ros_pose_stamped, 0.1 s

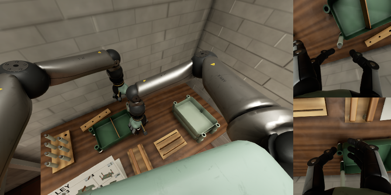R 411 -57 164, 0 1 -100, -26 97 1, 27, tips 0 -23 145, 23 22 147, 0 22 147, -23 21 146. L 594 -8 241, -1 -5 -100, 25 97 -5, 38, tips 0 29 145, 23 -98 133, 0 -27 146, -23 -101 131. Base. Camera 129 -23 831, 59 -17 -79, -28 -96 0
right_pose: {position: {x: 0.4113, y: -0.0575, z: 0.1638}, orientation: {x: -0.129, y: 0.992, z: 0.004, w: 0.001}}
right_gripper: {position: 0.0275}
right_thumb: {thumb_x: 0.0000, thumb_y: -0.0233, thumb_z: 0.1449}
right_index: {index_x: 0.0230, index_y: 0.0218, index_z: 0.1466}
right_middle: {middle_x: 0.0000, middle_y: 0.0219, middle_z: 0.1466}
right_ring: {ring_x: -0.0230, ring_y: 0.0215, ring_z: 0.1462}
left_pose: {position: {x: 0.5938, y: -0.0083, z: 0.2410}, orientation: {x: -0.126, y: -0.992, z: 0.025, w: 0.001}}
left_gripper: {position: 0.0377}
left_thumb: {thumb_x: 0.0000, thumb_y: 0.0285, thumb_z: 0.1448}
left_index: {index_x: 0.0230, index_y: -0.0978, index_z: 0.1334}
left_middle: {middle_x: 0.0000, middle_y: -0.0269, middle_z: 0.1463}
left_ring: {ring_x: -0.0230, ring_y: -0.1010, ring_z: 0.1307}
base: {forward: 0.0000, left: 0.0000, turn_left: 0.000}

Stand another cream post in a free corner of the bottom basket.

right_pose: {position: {x: 0.4112, y: -0.0570, z: 0.1638}, orientation: {x: -0.129, y: 0.992, z: 0.004, w: 0.001}}
right_gripper: {position: 0.0274}
right_thumb: {thumb_x: 0.0000, thumb_y: -0.0234, thumb_z: 0.1448}
right_index: {index_x: 0.0230, index_y: 0.0211, index_z: 0.1464}
right_middle: {middle_x: 0.0000, middle_y: 0.0214, middle_z: 0.1464}
right_ring: {ring_x: -0.0230, ring_y: 0.0221, ring_z: 0.1460}
left_pose: {position: {x: 0.5818, y: 0.0281, z: 0.2712}, orientation: {x: -0.109, y: -0.994, z: 0.024, w: 0.006}}
left_gripper: {position: 0.0380}
left_thumb: {thumb_x: 0.0000, thumb_y: 0.0283, thumb_z: 0.1449}
left_index: {index_x: 0.0230, index_y: -0.1021, index_z: 0.1295}
left_middle: {middle_x: 0.0000, middle_y: -0.0275, middle_z: 0.1465}
left_ring: {ring_x: -0.0230, ring_y: -0.1024, ring_z: 0.1293}
base: {forward: 0.0000, left: -0.0001, turn_left: -0.001}
